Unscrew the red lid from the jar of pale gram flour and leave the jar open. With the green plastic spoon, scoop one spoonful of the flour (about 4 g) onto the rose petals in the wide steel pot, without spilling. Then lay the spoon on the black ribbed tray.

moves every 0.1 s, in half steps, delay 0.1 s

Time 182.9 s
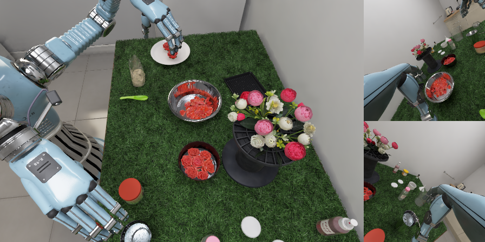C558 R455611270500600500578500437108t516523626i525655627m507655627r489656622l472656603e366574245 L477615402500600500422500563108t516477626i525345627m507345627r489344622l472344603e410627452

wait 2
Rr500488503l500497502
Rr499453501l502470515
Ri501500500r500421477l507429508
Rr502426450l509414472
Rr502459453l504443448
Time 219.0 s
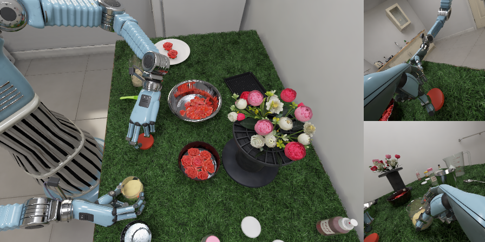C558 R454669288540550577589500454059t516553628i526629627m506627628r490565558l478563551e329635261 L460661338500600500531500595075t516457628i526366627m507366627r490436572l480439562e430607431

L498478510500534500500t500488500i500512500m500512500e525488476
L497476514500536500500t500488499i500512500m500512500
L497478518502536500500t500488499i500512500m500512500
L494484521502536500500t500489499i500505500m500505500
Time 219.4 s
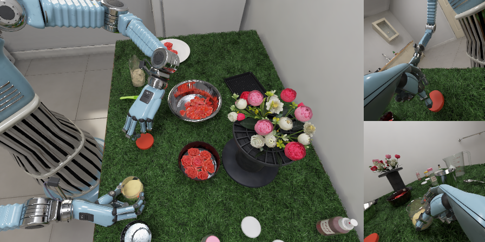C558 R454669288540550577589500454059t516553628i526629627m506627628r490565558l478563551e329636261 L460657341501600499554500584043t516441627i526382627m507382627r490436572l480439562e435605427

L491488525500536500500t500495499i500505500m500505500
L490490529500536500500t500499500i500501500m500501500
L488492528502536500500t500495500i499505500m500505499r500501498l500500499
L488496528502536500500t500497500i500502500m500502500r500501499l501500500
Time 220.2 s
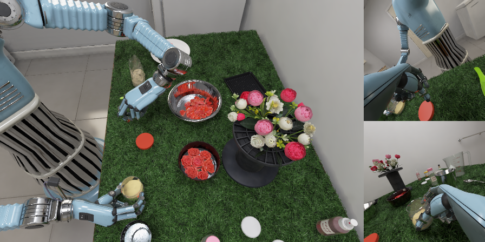C558 R454669288540550577589500454059t516553628i526629627m506627628r490565558l478563551e329636261 L455653353501600499590500543023t516430626i525391627m507391627r491437571l480439561e441604418

L488496528502536500500l500500501e513482486
L487496526502536500500e514474491
L487498526500536500500e514474492
L486500528500536500500e511476494
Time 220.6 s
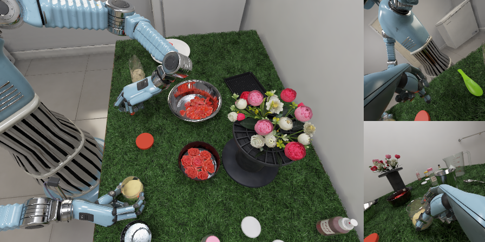C558 R454669288540550577589500454059t516553628i526629627m506627628r490565558l478563551e329635261 L453652359500600499599500517028t516433626i525389627m507389627r490437572l479439563e443600415

L486498530502536500500e509476496
L484500529502536500500e509476496
L486500528500534500500e507476497
L486500528502534500500e507478495
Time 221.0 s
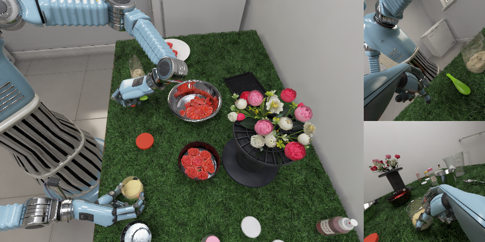C558 R454669288540550577589500454059t516553628i526629627m506627628r490565558l478563551e329636261 L450653365500600500599500489028t516433626i525389627m507389627r490437572l479439563e446595414

L484500529504536503500e507478495
L482500527502536502500e507480497
L482500527502536502500e504480499
L482502529504536503500e505478497
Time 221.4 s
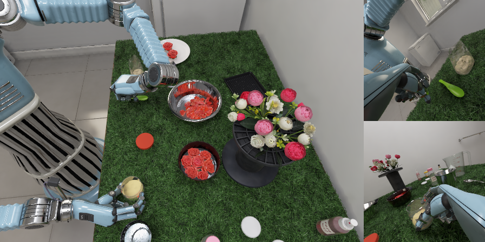C558 R454669288540550577589500454059t516553628i526629627m506627628r490565558l478563551e329636261 L446653372499600501592501462028t516433626i525389627m507389627r490437572l479439563e447590414

L482502529504534503500e505478497
L482502527504534501500e504480499
L482502527502536500500e505482497
L482504527502536502500e502484498
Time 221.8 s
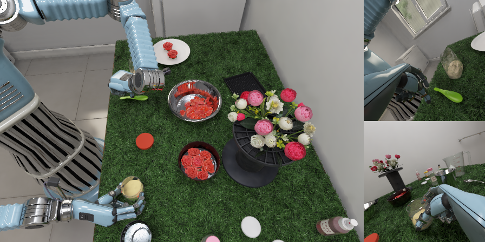C558 R454669288540550577589500454059t516553628i526629627m506627628r490565558l478563551e329635261 L442653378499600503579503438028t516433626i525389627m507389627r490437572l479439563e448585413

L482502527504534503500e503484496
L483504525504534503500e506480491
L483506523504536503500e506484491
L486508522502536502500e504490491
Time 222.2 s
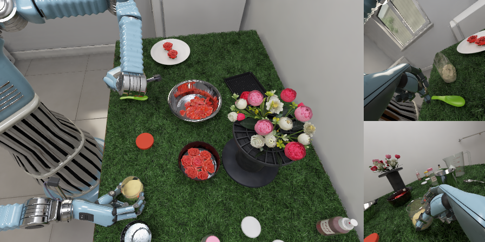C558 R454669288540550577589500454059t516553628i526629627m506627628r490565558l478563551e329635261 L439655384498600505559505419028t516433626i525389627m507389627r490437572l479439563e449581412

L488510518502536502500e505492487
L491512515504534503500e508494481
L492516509504534501500e509500475
L495518505502536500500e509500473
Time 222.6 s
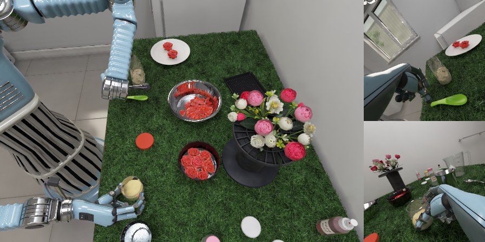C558 R454669288540550577589500454059t516553628i526629627m506627628r490565558l478563551e329635261 L436657388499600508534508406028t516433626i525389627m507389627r490437572l479439563e450579410

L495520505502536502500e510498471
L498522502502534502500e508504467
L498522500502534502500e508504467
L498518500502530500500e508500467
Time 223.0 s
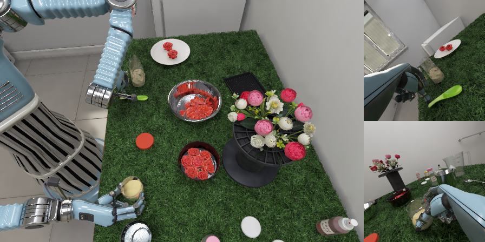C558 R454669288540550577589500454059t516553628i526629627m506627628r490565558l478563551e329635261 L436662389500600509507509401028t516433626i525389627m507389627r490437572l479439563e452580403

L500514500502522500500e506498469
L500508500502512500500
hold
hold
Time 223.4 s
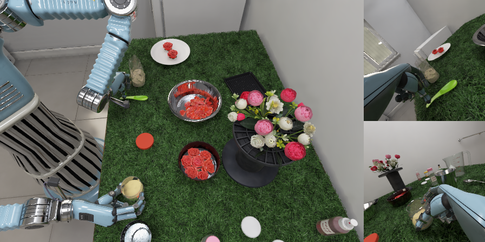C558 R454669288540550577589500454059t516553628i526629627m506627628r490565558l478563551e329635261 L436665389501599510493510401028t516433626i525389627m507389627r490437572l479439563e453580397

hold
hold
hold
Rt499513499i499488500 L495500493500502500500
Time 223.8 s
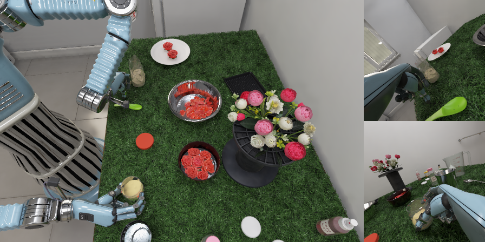C558 R454669288540550577589500454059t516553628i526629627m506627628r490565558l478563551e329635261 L436665389501599510493510401028t516433626i525389627m507389627r490437572l479439563e453580397

L493502484500504500500e505498474
L488502475500508500500e508494459
L485502471500510500500e508494451
L483502470500510500500e505494444
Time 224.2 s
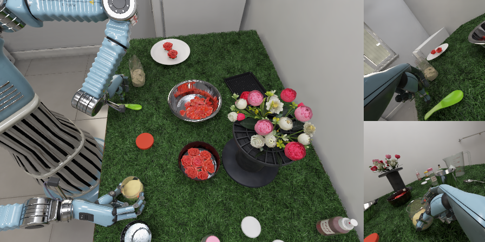C558 R454669288540550577589500454059t515553628i526629627m506627628r490565558l478563551e329635261 L434665385501599510489510401028t516433626i525389627m507389627r490437572l479439563e454580392

L485502471500508500500e503492444
L488502475500506500500e501494453
L491502482500506500500e499496465
L496502491e500496482
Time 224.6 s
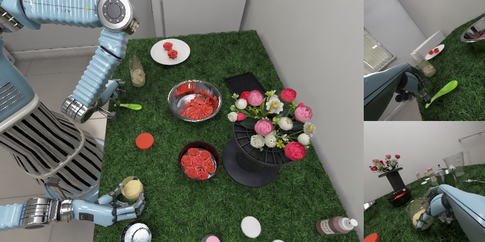C558 R454669288540550577589500454059t515553628i526629627m506627628r490565558l478563551e329636261 L431666379502599510482510402028t516433626i525389627m507389627r490437572l479439563e455579380

Rt502513499m500490498 L498500498
hold
hold
L502516500t500499500
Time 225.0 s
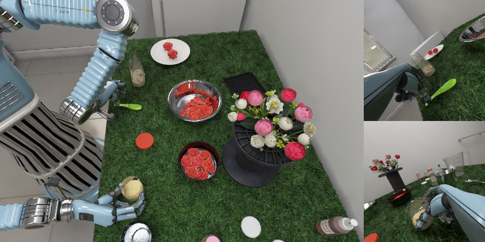C558 R454669288540550577589500454059t516553628i526629627m507627627r490565558l478563551e329636261 L431666378502599510482510402028t516433626i525389627m507389627r490437572l479439563e455578378

L502532498t500497500i500501500m500501500r500500498l501500499
L502534498t500499500i501500500m500500501r500500499l501500500
L500526500i500501500m500501500
L498514500r500500501
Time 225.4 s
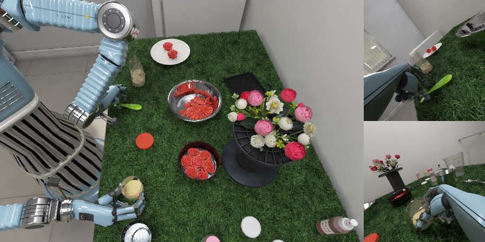C558 R454669288540550577589500454059t516553628i526629628m507627627r490565558l478563551e329636261 L431672378502599510482510402025t516431626i526389627m507389627r491437571l480439562e454582376

hold
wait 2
Lt500496501i500505500m500505500
Lt500495500
Lt500495499i500505500m500505500
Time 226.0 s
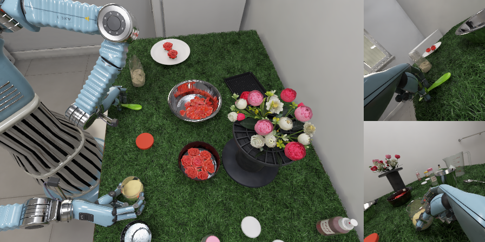C558 R454669288540550577589500454059t516553628i526629628m507627627r490565558l478563551e329636261 L431673378502599510482510402020t516429627i525393627m507393627r491437572l480440563e454583376

Li500505500m500505500
Lt500499500i500505500m500505500
Lt500500499i500505500m500505500
Lt500495499i500505500m500504500
